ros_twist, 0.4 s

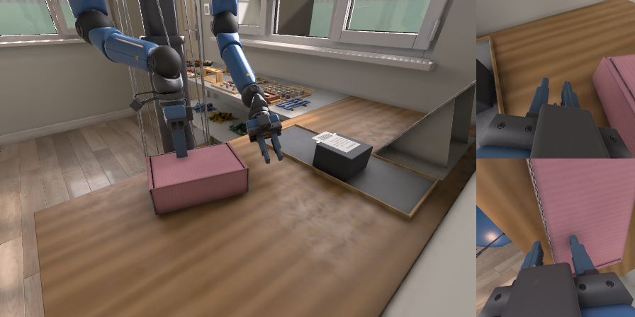R 417 -26 841, 22 1 -98, 97 3 22, 48. L 505 215 823, 87 -6 -49, -18 -96 -20, 25. Base. Camera 995 -58 1158, -80 28 -53, 33 95 0

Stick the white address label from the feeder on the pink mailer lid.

right_twist: {linear: {x: 0.005, y: -0.005, z: 0.088}, angular: {x: 0.01, y: 0.02, z: 0.00}}
right_gripper: {position: 0.032}
left_twist: {linear: {x: 0.048, y: 0.118, z: 0.046}, angular: {x: 0.55, y: -0.35, z: -0.62}}
left_gripper: {position: 0.025}
cmd_vel: {linear: {x: 0.000, y: 0.000}, angular: {z: 0.000}}
